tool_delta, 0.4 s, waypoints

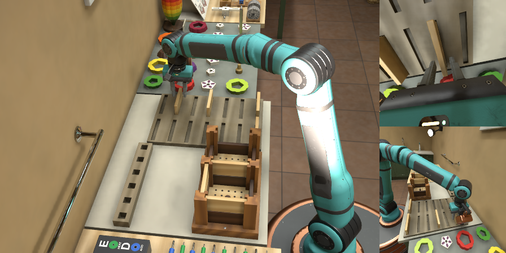R -91 1075 1411, 0 100 0, -99 0 15, 34. Camera 1928, -3 66 75, 100 5 0

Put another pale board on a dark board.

R500500503500500500466
